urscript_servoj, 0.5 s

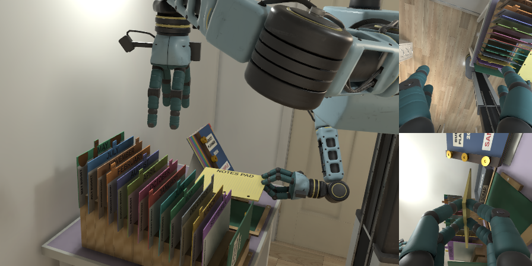R joints -14 42 -88 77 82 102 140, 182 -261 107, 100 -4 3, 2 -10 -99, 0, tips 18 -8 130, 19 7 130, -19 7 130, -19 -7 131. L joints 97 58 -78 115 -79 104 -31, 415 217 461, 0 0 -100, 0 -100 0, 112, tips 19 66 131, 19 -66 131, -19 -66 131, -19 66 131. Torso joints 869. Base. Camera 301 895 663, 8 -94 -33, -99 -11 6
servoj([-0.2456, 0.7405, -1.5403, 1.3361, 1.4395, 1.7882, 2.4413]) # right
rq_move(255) # right
set_thumb([0.018, -0.008, 0.130]) # right
set_index([0.019, 0.007, 0.130]) # right
set_middle([-0.019, 0.007, 0.130]) # right
set_ring([-0.019, -0.007, 0.131]) # right
servoj([1.6854, 1.0098, -1.3658, 2.0040, -1.3838, 1.8187, -0.5470]) # left
rq_move(0) # left
set_thumb([0.019, 0.066, 0.131]) # left
set_index([0.019, -0.066, 0.131]) # left
set_middle([-0.019, -0.066, 0.131]) # left
set_ring([-0.019, 0.066, 0.131]) # left
set_torso([0.869])
set_base([0.000, 0.000, 0.0000])

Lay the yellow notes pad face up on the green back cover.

servoj([-0.2492, 0.7142, -1.5331, 1.2946, 1.4519, 1.7819, 2.4642]) # right
set_thumb([0.018, 0.013, 0.118]) # right
set_index([0.019, -0.025, 0.107]) # right
set_middle([-0.019, -0.025, 0.108]) # right
set_ring([-0.019, 0.025, 0.108]) # right
set_base([0.000, 0.000, 0.0001])
